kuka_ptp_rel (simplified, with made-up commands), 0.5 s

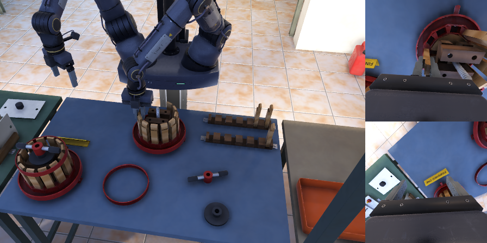R joints -12 4 -35 113 -19 58 21, 342 -372 248, 0 0 -100, 56 83 0, 100. L joints -35 56 7 95 -30 46 58, 394 -91 113, 0 0 -100, 10 99 0, 15. Torso joints 570. Base. Camera 1242 119 931, -71 -3 -70, -5 100 0

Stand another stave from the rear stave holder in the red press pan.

L: PTP_REL {A1 0.06, A2 0.12, A3 0.11, A4 -0.15, A5 0.14, A6 0.13, A7 -0.12}
L: GRIP(30.1)
